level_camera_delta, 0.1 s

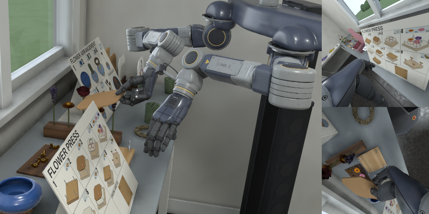R -89 493 1318, -90 32 -29, 34 94 -4, 0, tips 15 38 124, 24 52 125, 7 53 125, -10 43 56, -22 42 51. L 48 519 1049, -1 100 1, 59 0 81, 96, tips 15 12 123, 21 -106 124, 4 -106 125, -13 -107 122, -28 -104 102. Base. Camera 730, 3 37 93, 100 -9 0

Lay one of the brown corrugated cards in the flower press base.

R515550488513492495500t502511496i499495498m500496498r500499500l501500501 L500500500 B500500500
